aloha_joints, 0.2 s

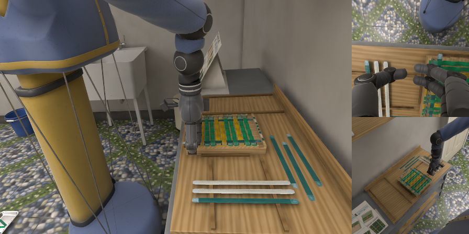R joints 94 43 -120 119 -65 -10 59, 609 -226 86, -1 0 -100, -24 97 0, 13, tips 0 -19 158, 15 17 159, -15 17 160. Torso joints 837. Base. Camera 797 -789 499, -34 82 -46, 94 34 -9
[1.637, 0.748, -2.089, 2.071, -1.131, -0.172, 1.025, 0.09, 0.000, -0.019, 0.158, 0.015, 0.017, 0.159, -0.015, 0.017, 0.160, 0.837, 0.000, 0.000, 0.000]

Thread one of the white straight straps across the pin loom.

[1.639, 0.767, -2.078, 1.964, -1.126, -0.127, 0.910, 0.09, 0.000, -0.019, 0.158, 0.015, 0.017, 0.160, -0.015, 0.017, 0.160, 0.836, 0.000, 0.000, 0.000]
